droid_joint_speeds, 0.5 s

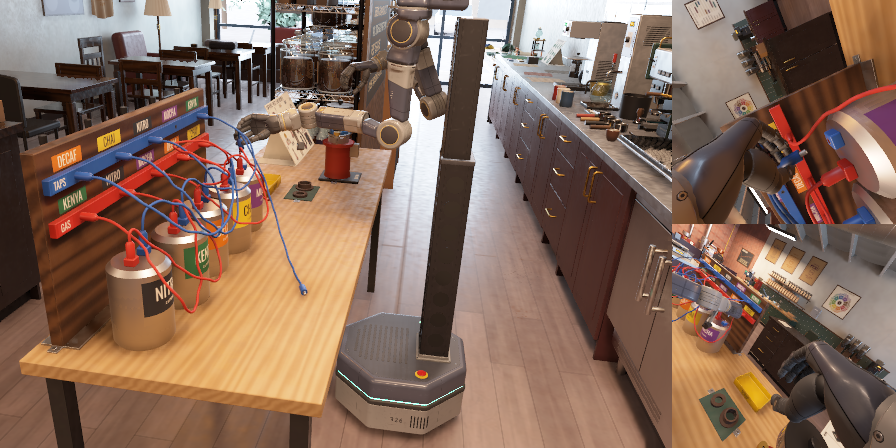R joints -5 -21 68 128 87 -96 -56, 291 -274 397, 37 30 -88, 78 41 47, 26, tips 15 26 124, 21 67 125, 4 67 125, -13 68 121, -27 70 109. L joints -20 7 2 82 -70 -40 -4, 579 216 283, 50 82 -30, -85 52 0, 11, tips 15 -34 124, 22 -61 126, 4 -60 125, -12 -55 122, -27 -56 110. Torso joints 825. Base. Camera 49 1950 734, 11 -92 -37, -99 -14 4

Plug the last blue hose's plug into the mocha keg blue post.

[0.00, 0.00, 0.00, 0.00, 0.00, 0.00, 0.00, 0.72, 0.000, 0.000, 0.000, 0.000, 0.000, 0.000, 0.000, 0.000, 0.000, 0.000, 0.000, 0.000, 0.000, 0.000, 0.000, -0.02, 0.00, -0.11, -0.47, -1.03, -0.14, 0.86, 1.00, 0.000, 0.000, 0.000, 0.000, 0.000, 0.000, 0.000, 0.000, 0.000, 0.000, 0.000, 0.000, 0.000, 0.000, 0.000, 0.000, 0.000, 0.000, 0.000]
